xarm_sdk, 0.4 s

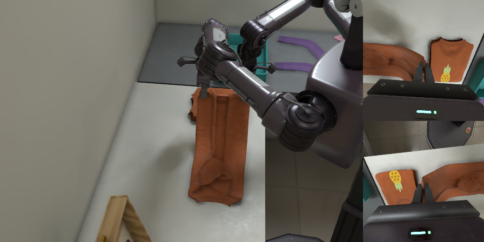R 443 -100 181, 1 -1 -100, -53 85 -1, 6. L 571 -18 182, 1 -1 -100, 53 -85 1, 4. Base. Camera -263 1060 1245, 50 -56 -66, -76 -65 -1
right.set_servo_cartesian([443.2, -99.5, 181.0, -179.4, 0.2, -147.7])
right.set_gripper_position(47)
left.set_servo_cartesian([570.8, -17.6, 182.1, 179.5, 0.0, 32.3])
left.set_gripper_position(35)
base.move(0.0, 0.0, 0.0)

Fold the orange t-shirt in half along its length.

right.set_servo_cartesian([445.4, -102.4, 218.0, -178.2, -0.2, -147.7])
right.set_gripper_position(32)
left.set_servo_cartesian([572.8, -21.4, 219.1, 178.2, 0.2, 32.3])
left.set_gripper_position(0)
